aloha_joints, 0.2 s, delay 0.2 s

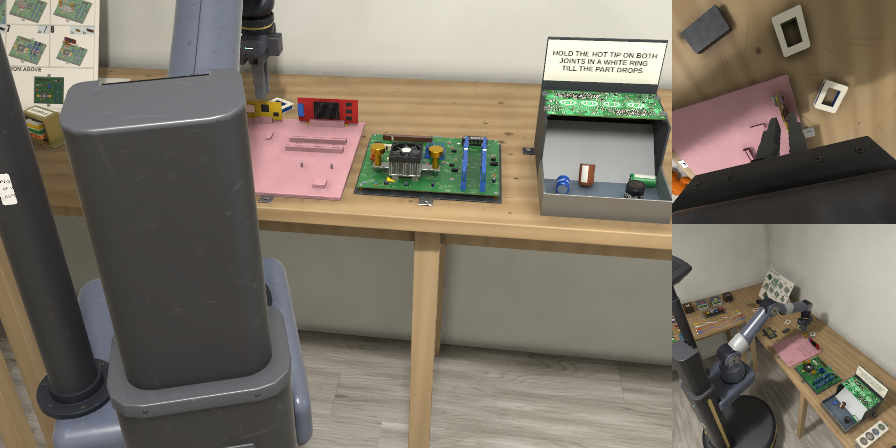R joints 12 62 44 0 75 -82, 670 -127 878, 0 0 -100, 94 -34 0, 14. Torso joints 463. Base. Camera -712 -55 1469, 82 -12 -55, -17 -98 -3
[0.206, 1.074, 0.760, 0.000, 1.309, -1.426, 0.12, 0.463, 0.000, 0.000, 0.000]

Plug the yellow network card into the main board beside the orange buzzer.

[0.206, 1.080, 0.769, 0.000, 1.293, -1.426, 0.12, 0.463, 0.000, 0.000, 0.000]
